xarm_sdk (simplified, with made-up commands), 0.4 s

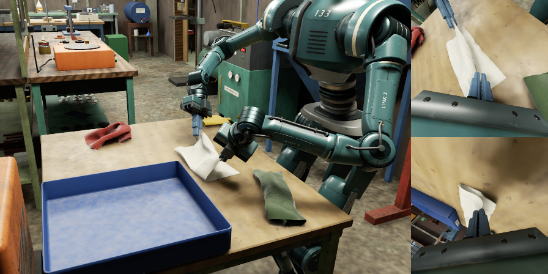R 421 -147 56, 26 61 -74, -80 -29 -52, 2. L 419 63 58, 0 -67 -74, -67 55 -50, 2. Base. Camera 873 958 518, -37 -85 -37, -92 40 2
right.set_servo_cartesian([421.0, -146.6, 56.3, -144.9, 24.4, -53.7])
right.set_gripper_position(15)
left.set_servo_cartesian([419.3, 62.8, 57.6, -146.1, -26.6, -146.4])
left.set_gripper_position(16)
base.move(0.0, 0.0, 0.0)

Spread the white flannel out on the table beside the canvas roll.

right.set_servo_cartesian([416.1, -143.9, 41.3, -143.5, 22.4, -49.3])
right.set_gripper_position(30)
left.set_servo_cartesian([404.0, 64.5, 42.1, -145.0, -22.9, -148.5])
left.set_gripper_position(31)
base.move(0.2, 0.0, 0.0)
